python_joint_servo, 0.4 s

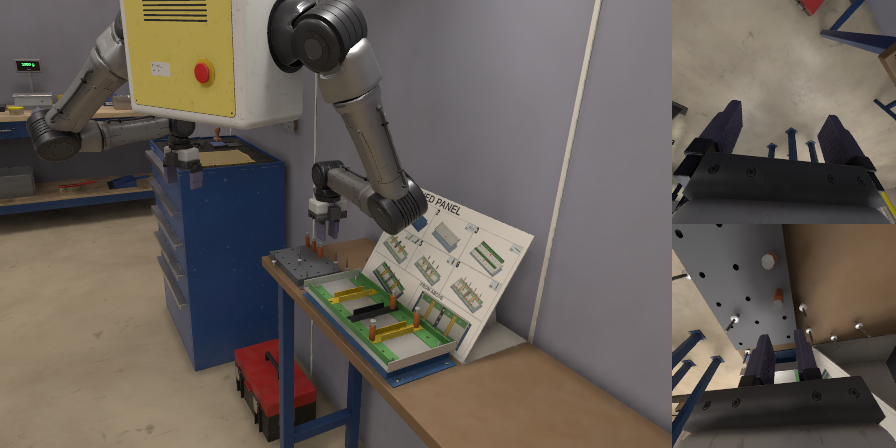R joints 23 17 -62 96 28 -92 1, 368 -37 112, 0 0 -100, 87 -50 0, 26. L joints -26 45 7 126 43 -94 20, 265 411 211, 0 0 -100, 0 -100 0, 94. Torso joints 633. Base. Camera -724 -710 625, 81 48 -35, 52 -85 3
right.servo_j([0.401, 0.294, -1.086, 1.679, 0.493, -1.611, 0.016])
right.gripper.move(0.026)
left.servo_j([-0.462, 0.783, 0.125, 2.194, 0.752, -1.647, 0.348])
left.gripper.move(0.094)
torso.move(0.633)
base.move(0.000, 0.000, 0.000)

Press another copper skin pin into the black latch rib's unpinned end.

right.servo_j([0.424, 0.228, -1.096, 1.582, 0.479, -1.580, 0.006])
left.servo_j([-0.463, 0.783, 0.127, 2.193, 0.754, -1.646, 0.347])
